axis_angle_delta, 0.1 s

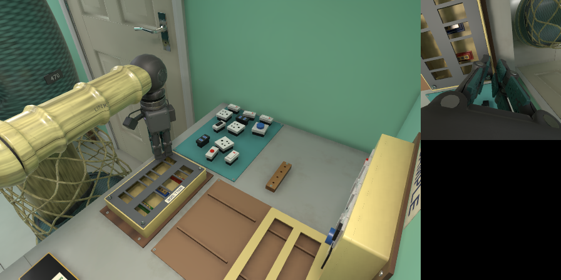R 574 -39 839, -1 -2 -100, -73 69 -1, 16. Camera 924 -485 1321, -31 70 -64, 93 37 -4

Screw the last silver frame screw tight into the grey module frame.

position: 0.3 -0.2 -0.3; rotation: -0.03 0.04 1.00 10.5; gripper: 0.0
